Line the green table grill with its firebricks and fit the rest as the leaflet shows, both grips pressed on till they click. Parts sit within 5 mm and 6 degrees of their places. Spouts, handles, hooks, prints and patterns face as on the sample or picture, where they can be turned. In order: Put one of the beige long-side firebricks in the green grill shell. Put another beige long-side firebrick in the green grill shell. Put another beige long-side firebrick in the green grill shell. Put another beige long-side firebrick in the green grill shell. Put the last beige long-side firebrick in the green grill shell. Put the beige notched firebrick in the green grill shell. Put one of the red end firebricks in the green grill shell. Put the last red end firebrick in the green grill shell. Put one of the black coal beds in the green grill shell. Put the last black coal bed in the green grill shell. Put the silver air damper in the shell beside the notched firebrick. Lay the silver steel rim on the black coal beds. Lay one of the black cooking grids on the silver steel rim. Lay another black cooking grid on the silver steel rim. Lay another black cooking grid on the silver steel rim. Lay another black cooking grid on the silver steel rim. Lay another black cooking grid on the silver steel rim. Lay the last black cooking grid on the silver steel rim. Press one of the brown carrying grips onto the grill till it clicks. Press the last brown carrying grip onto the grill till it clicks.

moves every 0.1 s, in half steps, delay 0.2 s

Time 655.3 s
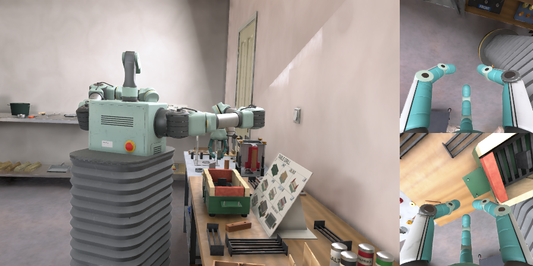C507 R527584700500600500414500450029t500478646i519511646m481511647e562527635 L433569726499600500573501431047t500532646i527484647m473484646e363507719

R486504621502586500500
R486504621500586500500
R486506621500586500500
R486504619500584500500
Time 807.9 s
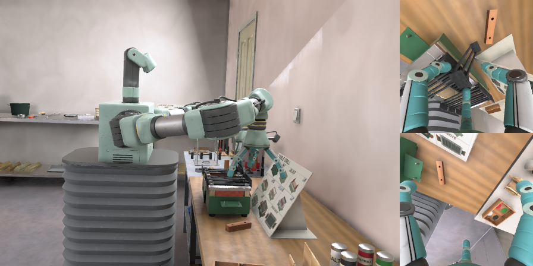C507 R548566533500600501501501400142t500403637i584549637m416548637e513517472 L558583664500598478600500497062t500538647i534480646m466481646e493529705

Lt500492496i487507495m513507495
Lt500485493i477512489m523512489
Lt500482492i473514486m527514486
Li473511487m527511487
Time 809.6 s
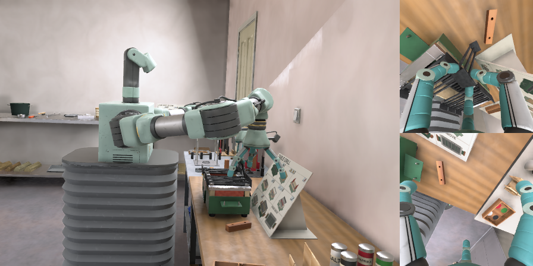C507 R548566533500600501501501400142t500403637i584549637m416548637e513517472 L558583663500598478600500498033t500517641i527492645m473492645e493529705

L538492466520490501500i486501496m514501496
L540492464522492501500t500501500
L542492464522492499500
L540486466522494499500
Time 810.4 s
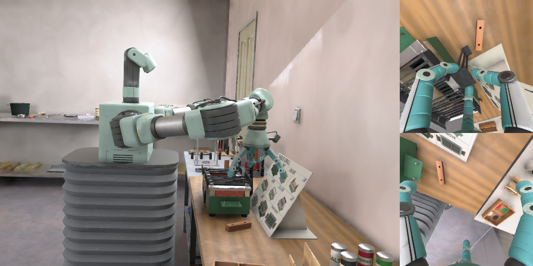C507 R548566533500600501501501400142t500403637i584549637m416548637e513517472 L569580655500600498600500505035t500520642i527491645m473491645e506523691

Lm515502495
Lt500501500i486502495m514502495
Lm514501495
Li486501496
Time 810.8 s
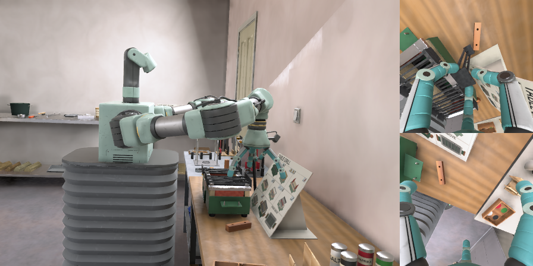C507 R548566533500600501501501400142t500403637i584549637m416548637e513517472 L570575654500600500600500506035t500519642i527491645m473491645e508519688

hold
L498496500500502500500t500499500i485502495m515502495
L500496508500510500500
L505494520500522500500m516503495
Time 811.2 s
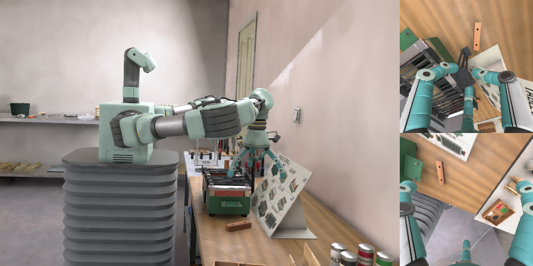C507 R548566533500600501501501400142t500403637i584549637m416548637e513517472 L571576654500600500600500506035t500520642i527491645m473491645e508519688

L507494530500532500500m515502495
L510494540500540500500
L512494543500546500500t500501500i486502495m514502495
L512494545500548500500
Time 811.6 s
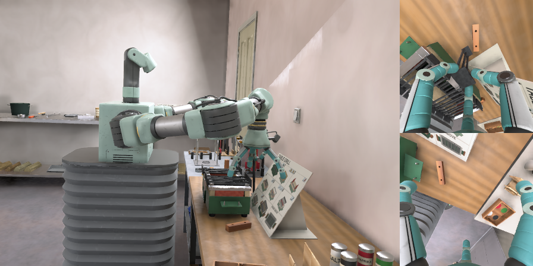C507 R548566533500600501501501400142t500403637i584549637m416548637e513517472 L572576657500600500600500495035t500519642i527491645m473491645e508519688

L512494545500550500500
L512494545500548498500
L512494545500548498500i485502495
L512494543500548500500t500499500m515502495
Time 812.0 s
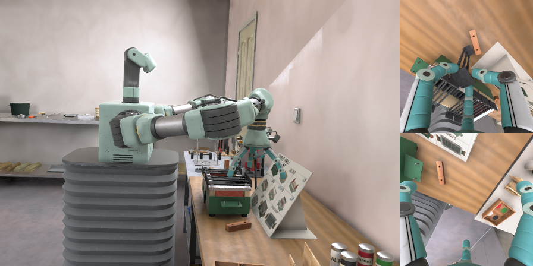C507 R548566533500600501501501400142t500403637i584549637m416548637e513517472 L574575664500600500595500470035t500520642i527491645m473491645e507518689

L512494543500550500500i485503495
L512496543500550500500
L512494543500550500500i485502495
L512494543500548500500t500501500m514502495
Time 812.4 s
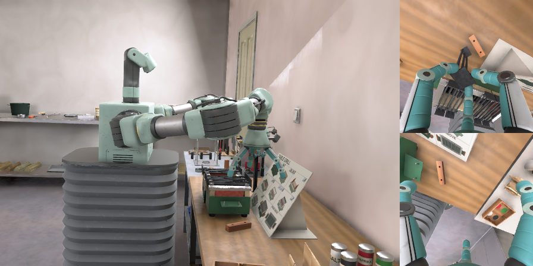C507 R548566533500600501501501400142t500403637i584549637m416548637e513517472 L576575671500600500584500446035t500519642i527491645m473491645e507517688

L512496543500548500500i486502495
L512498541500546498500
L510512534500538498500
L505524526500528498500i485502495m515502495
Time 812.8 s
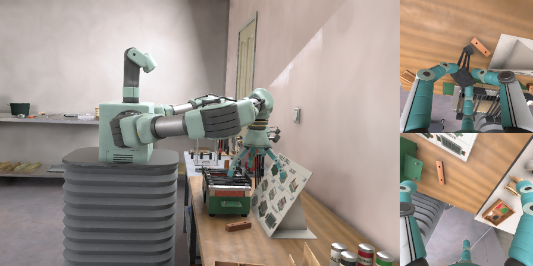C507 R548566533500600501501501400142t500403637i584549637m416548637e513517472 L579575678499600499567500426035t500520642i527491645m473491645e508517687

L497534522498516498500t500499500i485503495
L487534525494508496500
L470524542485504489500
L453514560477502483500i485502495
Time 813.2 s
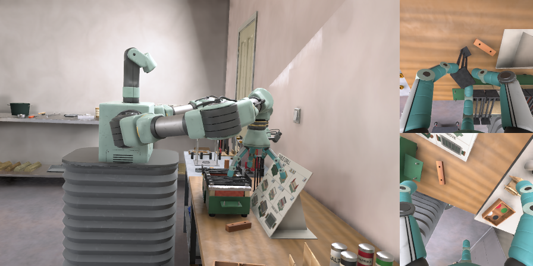C507 R548566533500600501501501400142t500403637i584549637m416548637e513517472 L580579682500600499556499417035t500519642i527491645m473491645e509519687

L442512579473500481500
L438516587471500481500t500501500i486502495m514502495
L440524587473500483500
L442530585477500485500
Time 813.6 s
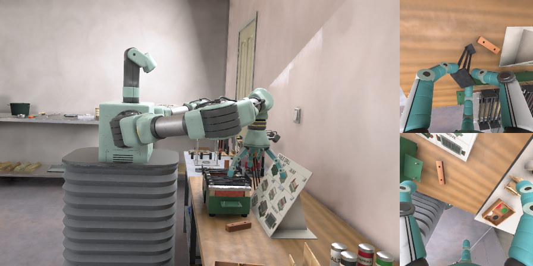C507 R548566533500600501501501400142t500403637i584549637m416548637e513517472 L574583691508599488554485417035t500519642i527491645m473491645e500523698

L444538579481500487500
L444546575483500489500t500499500i485502495m515502495
L447554571486500491500i484503495m516503495
L451560566490500493500
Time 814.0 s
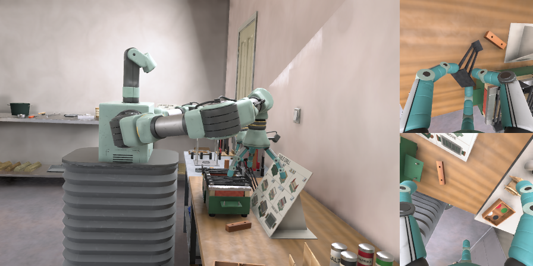C507 R548566533500600501501501400142t500403637i584549637m416548637e513517472 L566588704516596476552471420035t500520642i527491645m473491645e487529710

L455566560492500494500i485502495
L461570554m515502495
L466570544496498496500t500501500i486502495
L472568535m514502495
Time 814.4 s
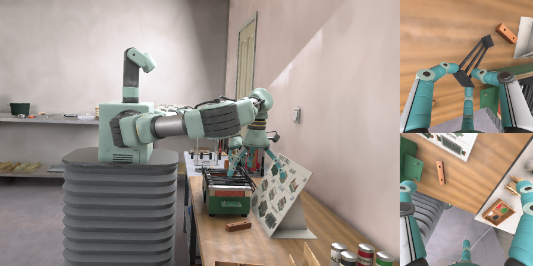C507 R548566533500600501501501400142t500403637i584549637m416548637e513517472 L559598715519593469551464422035t500519642i527491645m473491645e480535715

L477564527i486501496
L481560523
L485556517t500499500i485502495m515502495
L487550513m516503495
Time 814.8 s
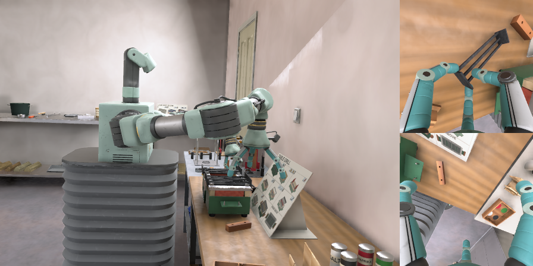C507 R548566533500600501501501400142t500403637i584549637m416548637e513517472 L555609721521592468551462423035t500520642i527491645m473491645e477540716

L490544506i484503495
L492538504i485502495
L492534504m515502495
L492532502t500501500i486502495
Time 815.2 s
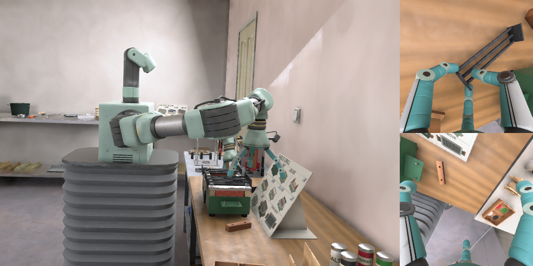C507 R548566533500600501501501400142t500403637i584549637m416548637e513517472 L554618723521592468551462423035t500519642i527491645m473491645e477545715

L494522500m514502495
hold
hold
Lt500499500i485502495m515502495
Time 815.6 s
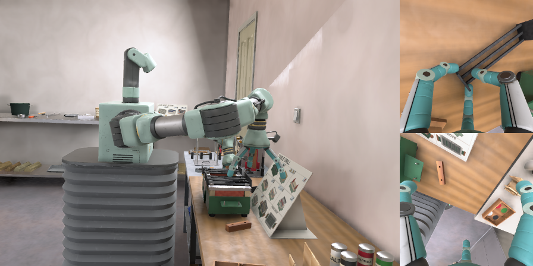C507 R548566533500600501501501400142t500403637i584549637m416548637e513517472 L553623724521592468551462423035t500520642i527491645m473491645e478548714

Li484502495m516502495
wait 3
L498496498t500504502i488500497m510502497
Lt500527508i509488505m489490505
Lt500555506i535475504m465475504
Lt500560498i545470499m455470499
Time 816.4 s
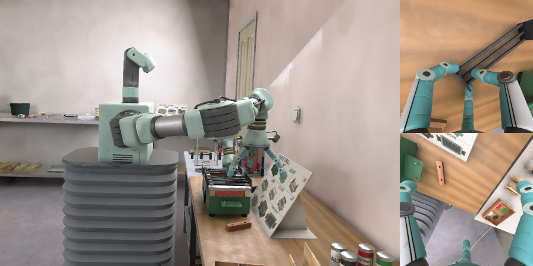C507 R548566533500600501501501400142t500403637i584549637m416548637e513517472 L553623724521593468551462423035t500520643i527491645m473492645e479548714

Lt500541493i543471494m459472494
Li538473486m464474487
Lt500505498i526479485m474479486
Lt500502499i517486487m484485488
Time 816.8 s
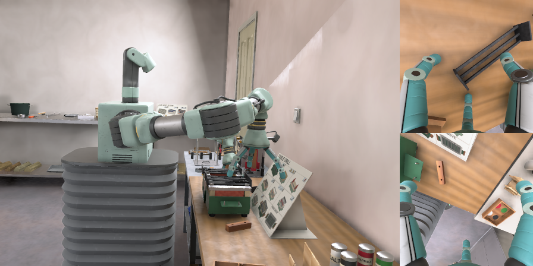C507 R548566532500600501501501400142t500403637i584549637m416548637e513517472 L553621723521592468551462423134t500582646i564467649m436469649e479547714

Li507493493m494491493
Li501498499m500496499
Li496501503m504500502
Li490507508m507503505
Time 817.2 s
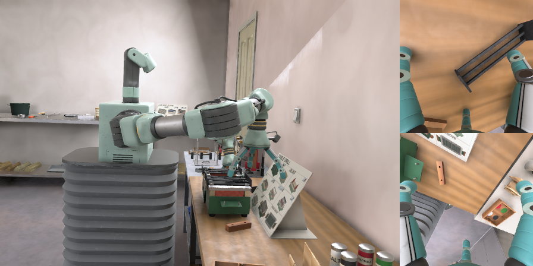C507 R548566533500600500501500400142t500403637i584549637m416548637e513517472 L553623724521593468551462423142t500587644i590447633m411448635e479548714

Li488509509m509506506
Li487509508m509506506
Li487508507m509507506
Li488507507m510507506
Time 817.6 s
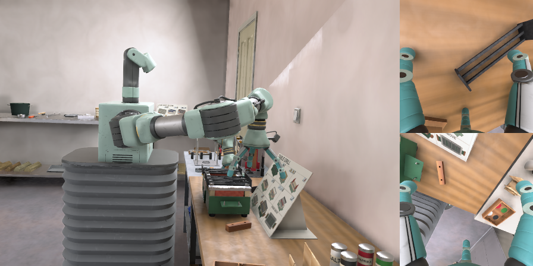C507 R548566533500600501501501400142t500403637i584549637m416548637e513517472 L553623724521593469551462423142t500588643i585450638m415448637e479548714

Li489506506m510507506
Li489505506m510506506
Li490505505m510505505
L498506494498502500500i490504504m510505505
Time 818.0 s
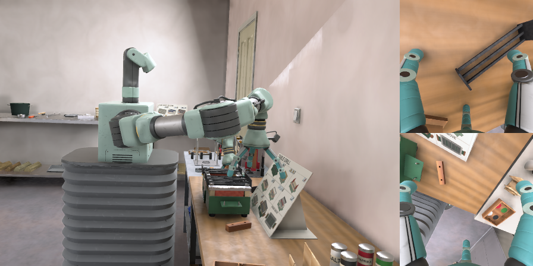C507 R548566533500600501501501400142t500403637i584549637m416548637e513517472 L553622724521593469551463423142t500587643i578456642m420454641e479548714

hold
Lm509504505
Li492502503m509503504
Lm510503504
Li492501503m510503504
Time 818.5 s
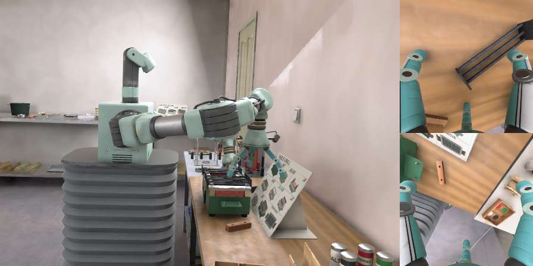C507 R548566533500600501501501400142t500403637i584549637m416548637e513517472 L553622724520593470551464422142t500587643i575458644m423457643e479547714

hold
Li493500503
hold
Lm509502504
Lm509502504
L498498494i494500502
L498480494
L498460496
L498440496498498498500i497500501
L502428496500490500500i504500498m496499498
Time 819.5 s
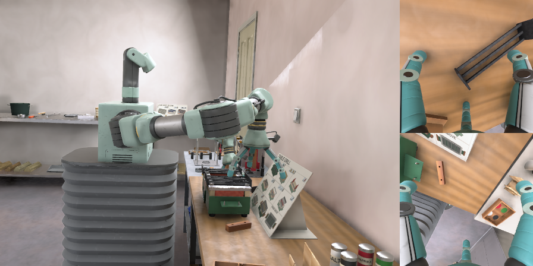C507 R548566533500600501501501400142t500403637i584549637m416548637e513517472 L553622724520593469551464422142t500587643i573457645m428457645e479547714

L507430490500472504500i506499498m493498497
L517440483500454508500m493498497
L527456479502436510500
L533470476503426512500
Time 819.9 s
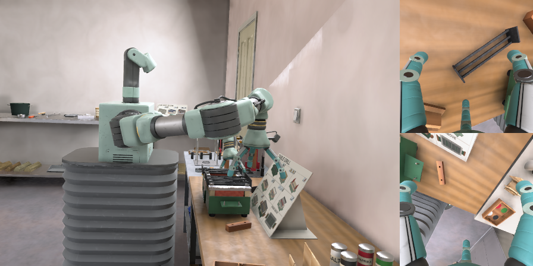C507 R548566533500600501501501400142t500403637i584549637m416548637e513517472 L554613724521593470554463425142t500587643i573457645m429458646e476543716

L535478476503420514500
L535482474503418514500
L535484474503418514500
L535486474503418514500
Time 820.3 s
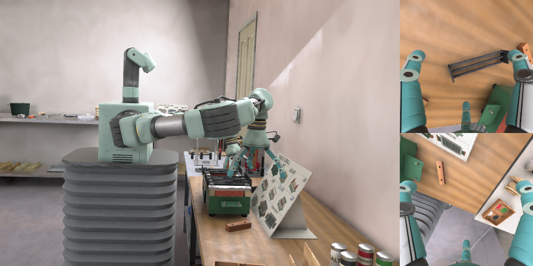C507 R548566533500600501501501400142t500403637i584549637m416548637e513517472 L558607721524595479580468448142t500588643i576456644m425456644e476540717

L537486474503418514500
L537488474505418514500
L537488476505418514500
L537486476505418514500
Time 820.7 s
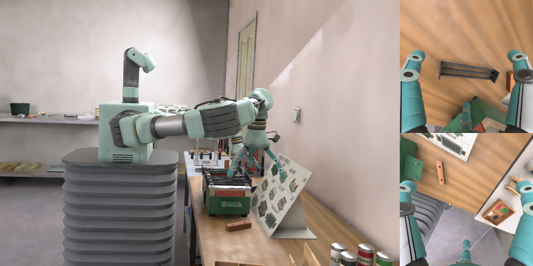C507 R548566533500600501501501400142t500403637i584549637m416548637e513517472 L564606718523597491596476487142t500588643i576456644m425456644e480538714

L535488476503420514500
L531488478503428512500
L525490481502442510500
L517492487502458506500
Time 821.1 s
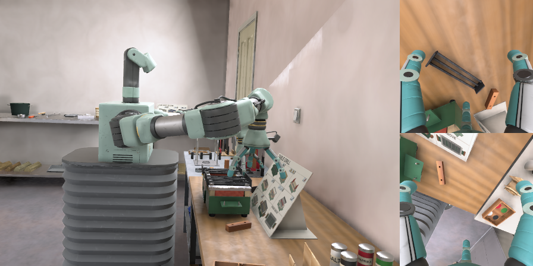C507 R548566533500600501501501400142t500403637i584549637m416548637e513517472 L570604715517599502594483529142t500588643i576456644m425456644e489537708

L508494492
hold
hold
hold
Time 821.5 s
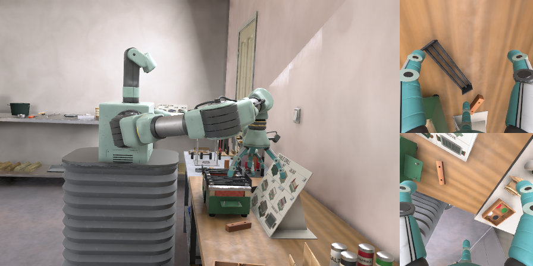C507 R548566533500600501501501400142t500403637i584549637m416548637e513517472 L573604713512599506585487552142t500588643i576456644m425456644e496536703

hold
hold
L498514498
L498534498502498500500
L498552498
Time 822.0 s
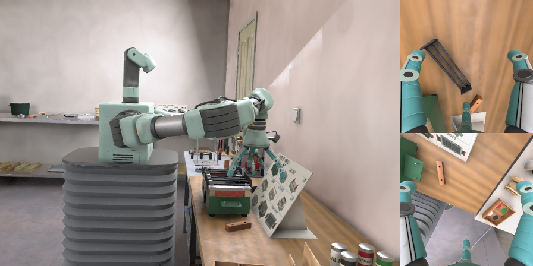C507 R548566533500600501501501400142t500403637i584549637m416548637e513517472 L574604713511599507583487554142t500588643i576456644m425456644e496536703

L498562498
L498562498
L496558498
L496550498
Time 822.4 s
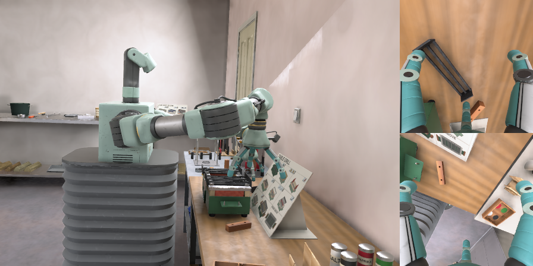C507 R548566533500600501501501400142t500403637i584549637m416548637e513517472 L574612713511599508583486555142t500588643i576456644m425456644e497539702

L496538498
L498524498
Lt500502499i502499498m497499498
Lt500511493i509495492m490494492
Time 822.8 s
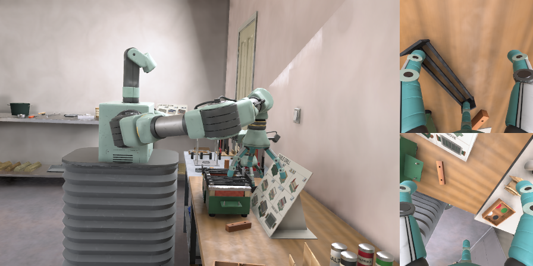C507 R548566533500600501501501400142t500403637i584549637m416548637e513517472 L574619713511599508583486555142t500588643i576456644m425456644e498544700

L496498498t500512491i511494491m489494491
Lt500509493
Li507497495m493497494
Li508497494m492497494
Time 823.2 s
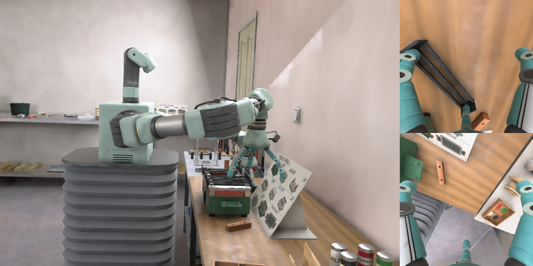C507 R548566533500600501501501400142t500403637i584549637m416548637e513517472 L574621712511599508583486555142t500598636i581452639m420452639e498545700

Li509497494m490497493
Li510497493m489496493
Li511497492m488496492
L498494498i512497492m487496492
L500494498i514497491m486497491
L500494500i515497490m485497490
Li516497490m484497490
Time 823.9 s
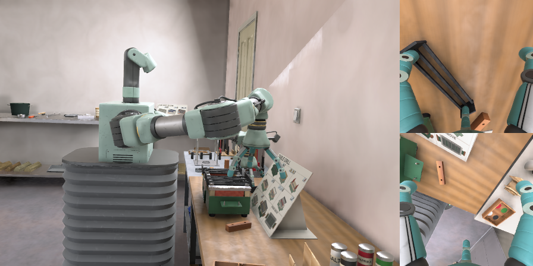C507 R548566533500600501501501400142t500403637i584549637m416548637e513517472 L574621713511599508583486555142t500600634i580451638m419451638e498546700

Li517497489m483497489
L498492498i518497488m482497488
L498484498i520497487m481496487
L498472498i521496486m480496486
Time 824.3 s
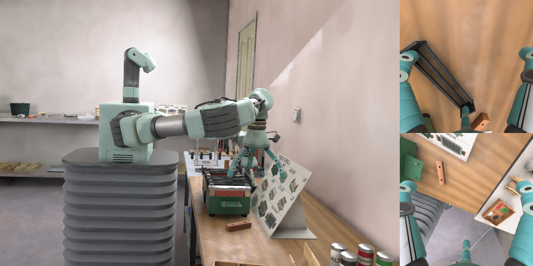C507 R548566533500600501501501400142t500403637i584549637m416548637e513517472 L574621713511599508583486555142t500600634i580451638m419450638e499546700

L498460498m479496485
L496456498i522496484m478496484
L496466496i523496483m477496483
L496476496i524496482m476496482
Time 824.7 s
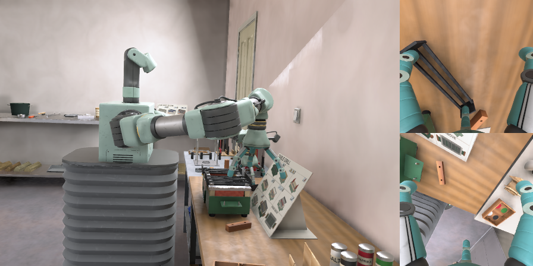C507 R548566533500600501501501400142t500403637i584549637m416548637e513517472 L574618713512599508583486555142t500600634i581451638m419450638e498544700

Li525495481m475495481
Li526495480m474495480
Li527495478m473495478
Li529494474m472495474
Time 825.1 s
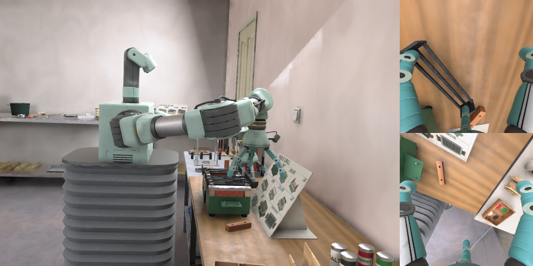C507 R548566533500600501501501400142t500403637i584549637m416548637e513517472 L574615713512599508583486555142t500600634i580451641m420451640e498542701

Li530494471m471494471
L496480496i531493468m469493468
L496454496i531494468m471495469
L492416492500496500500i529496470m473497471
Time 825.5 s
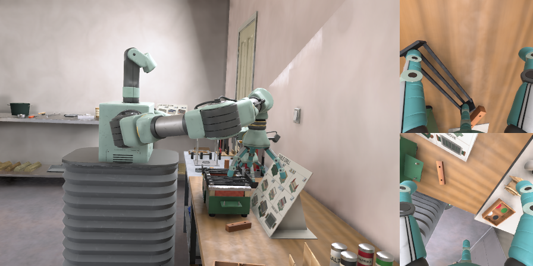C507 R548566533500600501501501400142t500403637i584549637m416548637e513517472 L574615713512599508583486555142t500600635i580451642m420451642e498542701

L487378485500492500500i526498472m475499473
L474356467500484500500i524499474m477500475
L459346448500476502500i522500475m477501475
L442354425498464502500i521500476m476499474
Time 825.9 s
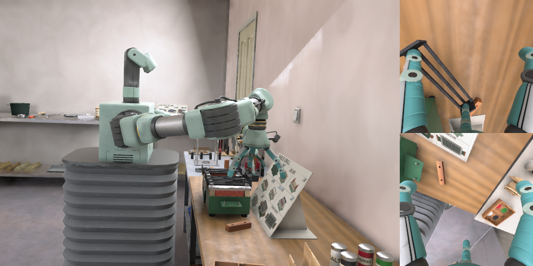C507 R548566533500600501501501400142t500403637i584549637m416548637e513517472 L574603712512599508581485556142t500600635i580452642m421452643e496537703

L427370405498452502500i521500476m476498474
L416392388498444502500i522498475m476496473
L406412377500436502500i522497474m477496473e476450509
L401430367500432502500i522497474m477496473e484456503
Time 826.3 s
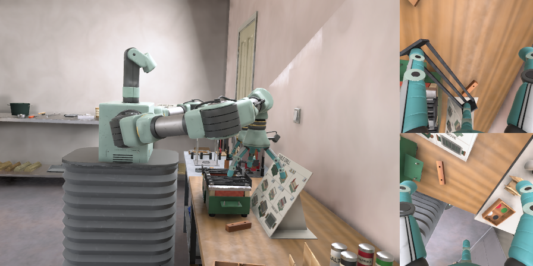C507 R548566533500600501501501400142t500403637i584549637m416548637e513517472 L565582701510599510569486571142t500600635i579456644m420456643e490525707

L397440363500430502500i522497474m477495473e498464494
L395450361498428502500i522496474m477495473
L395460359498428502500i522496474m477495473
L397486363498430502500i522496474m477495473
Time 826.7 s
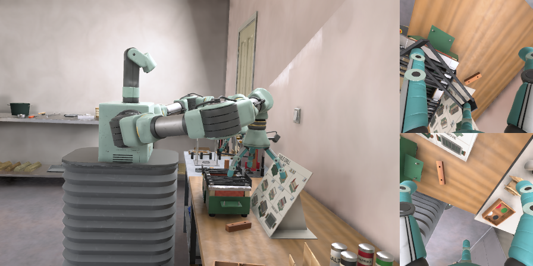C507 R548566533500600501501501400142t500403637i584549637m416548637e513517472 L551571681506599513540485591142t500600635i579456644m420455643e486518709

L404522373498436502500i522496474m477495473
L423550400498448502500i521496474m477495473
L449566434498466502500i521496474m477494473
L472558463496482502500i521496475m478494474
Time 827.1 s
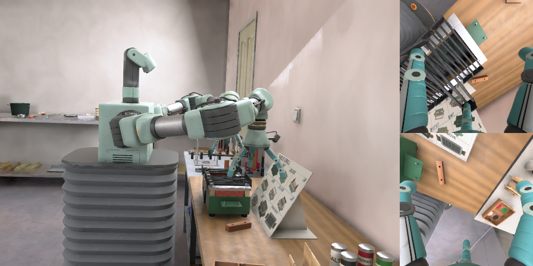C507 R548566533500600501501501400142t500403637i584549637m416548637e513517472 L536570661501599515505485599142t500600635i579456644m420455643e489517707

Li521496475m478494474
Li521496475m478494474
Li521496475m478495474
Li521495475m478495474
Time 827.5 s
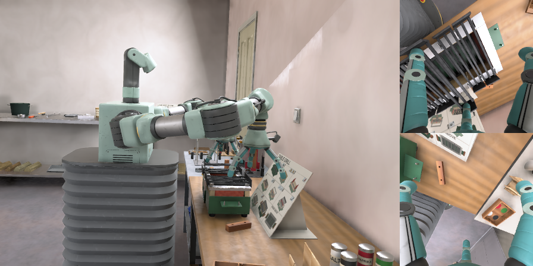C507 R548566533500600501501501400142t500403637i584549637m416548637e513517472 L531578655499599514494486599142t500600635i579456644m420454643e493523705

Li521495475m478495474
Li521495475m478495474
Li521496475m478495474
Li521496475m478495474
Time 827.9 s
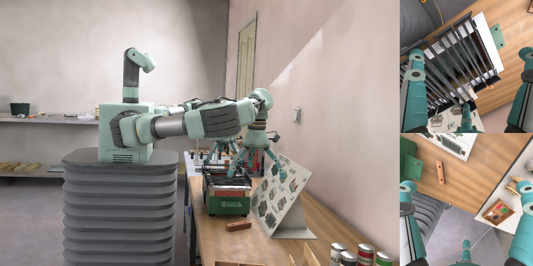C507 R548566533500600501501501400142t500403637i584549637m416548637e513517472 L531579655498599514494486599142t500600635i579455644m420454643e493524705

Li521496475m478495474
Li521496475m478495474
Li521496475m478495474
Li521496475m478495474
Li521496475m478495474
Li521496475m478495474
Li521496475m478495474
Li521496475m478495474
Li521496475m478495474
Li521496475m478495474
Li521496475m478495474
Li521496475m478495474
Li521496475m478495474
Li521496475m478495474
Li521496475m478495474
L498504498500498500500i521496475m478495474
L498516498i521496475m478495474
L498528498i521496475m478495474
L498536498i521496475m478495474
L496538498i521496475m478495474
L496536498i521496475m478495474
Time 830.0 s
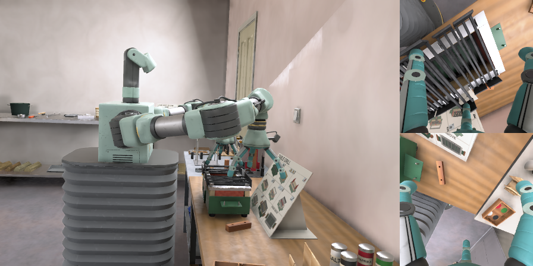C507 R548566533500600501501501400142t500403637i584549637m416548637e513517472 L531581655498599514493486599142t500600635i579455644m420454643e493525705

L496532498i521496475m478495474
L498528498i521496475m478495474
L498520496i521496475m478495474
L500512494i521496475m478495474
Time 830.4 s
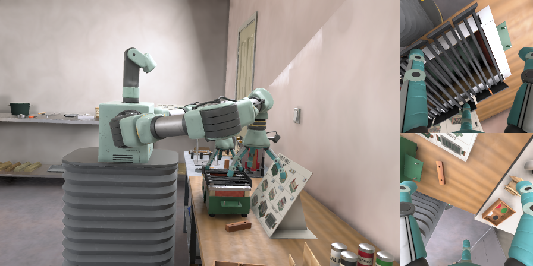C507 R548566533500600501501501400142t500403637i584549637m416548637e513517472 L531587654498599514493486599142t500600635i579454644m420454643e493529705

Li521496475m478495474
Li521496475m478495474
Li521496475m478495474
Li521496475m478495474
